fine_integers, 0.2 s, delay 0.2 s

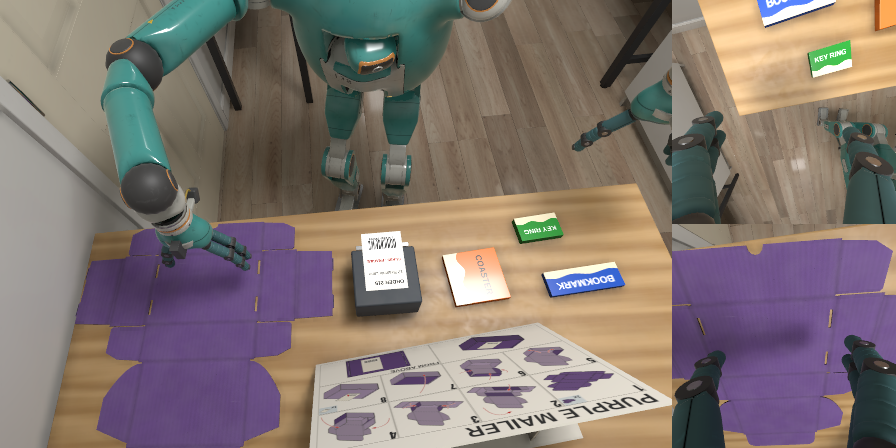R 655 -215 86, 7 1 -100, -19 98 0, 126, tips 0 -75 146, 12 74 147, -12 74 147. L 360 507 172, 0 0 -100, 0 -100 0, 126, tips 0 75 145, 12 -74 147, -12 -74 147. Base. Camera 876 132 789, -43 -15 -89, -19 98 -8
65455,-21480,8603,-2939,30551,73,12610,0,-7490,14558,1152,7365,14673,-1151,7366,14673,35992,50709,17206,-31398,-9,30,12610,0,7513,14545,1152,-7407,14654,-1151,-7407,14654,0,0,0

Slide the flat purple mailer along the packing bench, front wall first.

68289,-22981,1813,-2988,30462,3,12610,0,-7487,14559,1152,7360,14675,-1151,7360,14675,35998,50715,17169,-31403,-8,41,12610,0,7513,14545,1152,-7407,14654,-1151,-7407,14654,-13,-2,1
